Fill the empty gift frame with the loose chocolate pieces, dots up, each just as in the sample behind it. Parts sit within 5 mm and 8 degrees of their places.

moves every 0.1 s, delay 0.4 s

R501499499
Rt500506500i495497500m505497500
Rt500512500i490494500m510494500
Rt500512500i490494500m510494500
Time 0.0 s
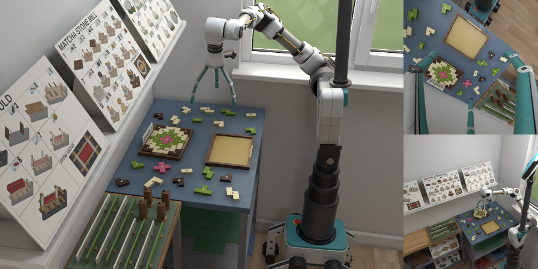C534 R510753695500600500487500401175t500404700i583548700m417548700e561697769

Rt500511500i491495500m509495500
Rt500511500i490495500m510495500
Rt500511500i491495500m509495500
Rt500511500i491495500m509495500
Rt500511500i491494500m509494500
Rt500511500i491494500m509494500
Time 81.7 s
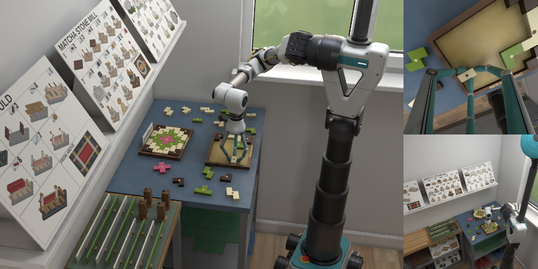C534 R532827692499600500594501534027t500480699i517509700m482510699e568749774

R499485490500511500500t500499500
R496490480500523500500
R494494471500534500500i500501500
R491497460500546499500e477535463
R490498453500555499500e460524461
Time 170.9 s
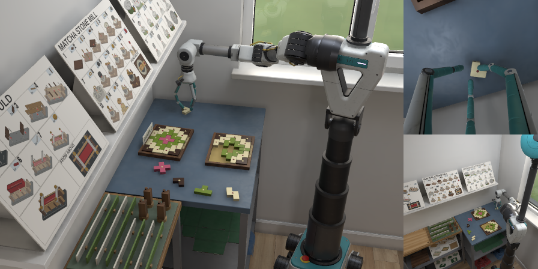C534 R480823797501600502449499586039t500473699i523513699m478513699e568744777

R501499498500500500500
hold
hold
hold
R501503498
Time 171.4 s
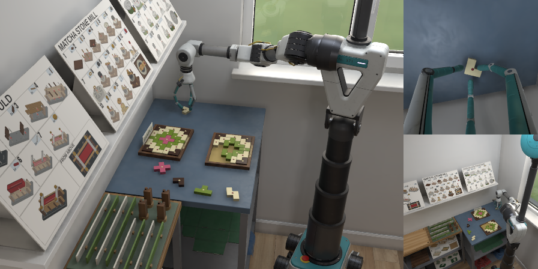C534 R479825801500600503441498581039t500473699i523513699m478513699e567744776

R501508497
R502511497
R502511498
hold
R501503499
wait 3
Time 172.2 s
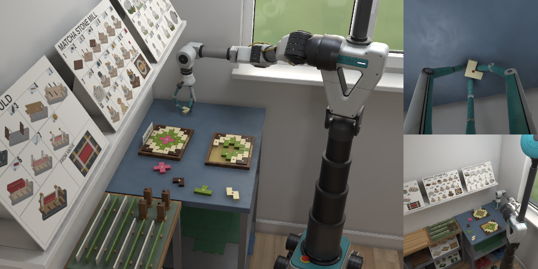C534 R479828800501600503441498581039t500473699i523513699m478513699e567745776

Rt500502500i498499500m502499500
Rt500504500i496498500m504498500
Rt500504500
Rt500504500i496498500m504498500
Rt500504500i497498500m503498500
Rt500503499i496498499m504498499
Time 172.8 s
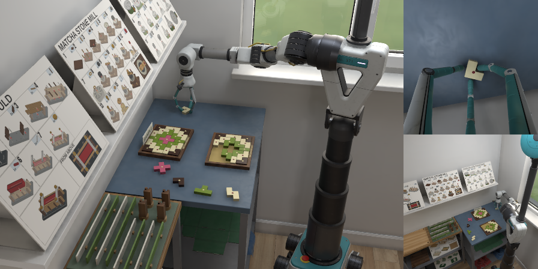C534 R479829800500600503441498581037t500475699i522512699m479512699e567745776

Ri496498499
Rt500503500i495497499m505498499
R501497498t500503500
R501488498
R501478497500501500500m504498499
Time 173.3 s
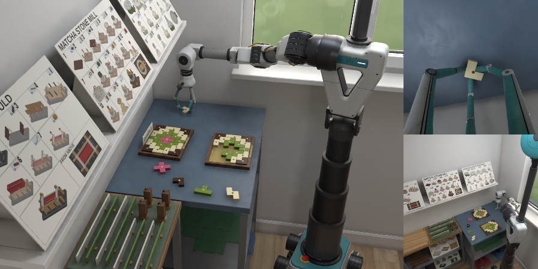C534 R479829800500600503441498581028t500480699i518510699m482510699e567745776

R503473493500504500500e499495503
R506475485500509500500
R512481470500520500500
R517486455500530500500
R522491439500541500500e518525490
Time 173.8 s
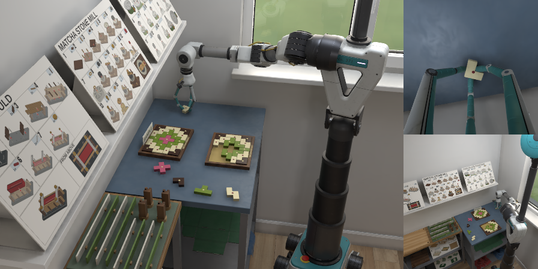C534 R479827800500600503442498581027t500480699i518510700m483510699e567745776

R527495428500548499500e518534483
R529497421500553499500e517540477
R530498419500555499500e515535478
R530498418500556500500e513526483
R531498418500556500500e511517489
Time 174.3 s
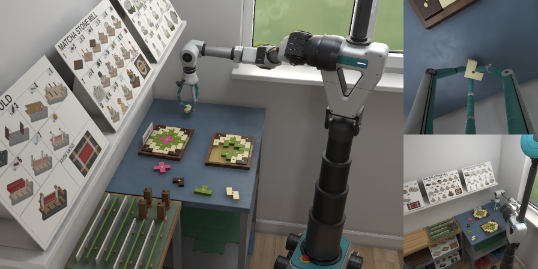C534 R484820786501600503470498596027t500480699i517510700m483510699e573747777

R531498418499557500500e508511493
R531499418499557499500e504508494
R531499418499557499500e500505496
R531499418499557499500e495503497
R532499418499557499500e491502497
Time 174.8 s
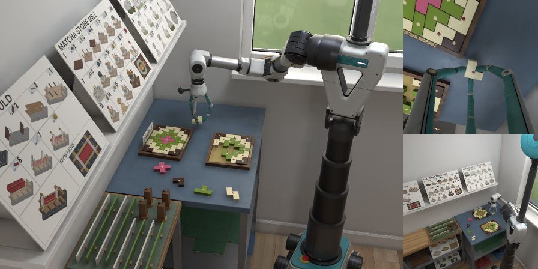C534 R495820756502600502540497592027t500480699i517510700m483510699e581759770

R532499417499557500500e485501497
R532498417499557500500e480502495
R532499419499556500500e472499495
R530499424499553499500e468499493
R527500432499547499500e468501490
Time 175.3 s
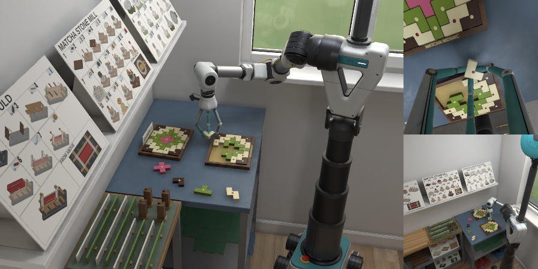C534 R506820725503600500591498541027t500480699i517510700m483510699e582761768

R521502447499537499500e472501490
R515504462499527499500e482504491
R510505478499516500500
R505504489
hold
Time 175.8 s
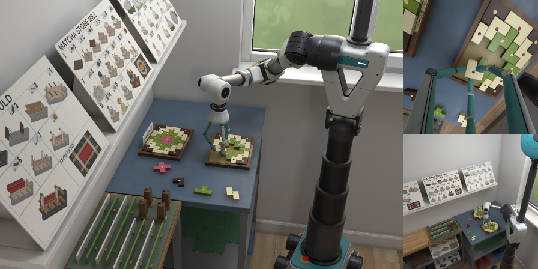C534 R515820699501600498598498479027t500480699i517510700m483510699e573761766

hold
R501500499
hold
hold
hold
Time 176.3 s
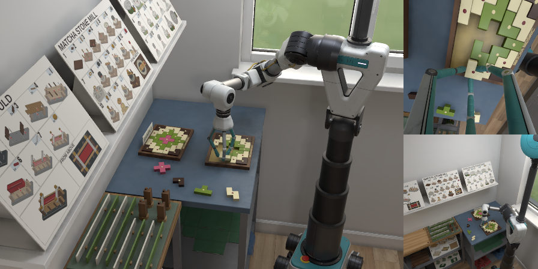C534 R519822689501600497590498457027t500480699i517510700m483510699e569763764

hold
R501499500
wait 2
R501500500501501500500e495496502
R502501500502501500500e490492503
R502502500e488489505
R501502499e489488506
R501502499e492491504
hold
R502501499
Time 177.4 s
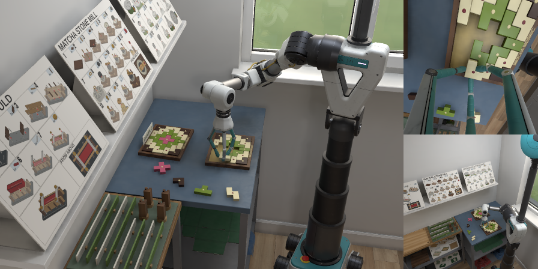C534 R519822689501600498590498456027t500480699i517510700m483510699e568762764

hold
hold
R502499499
hold
hold
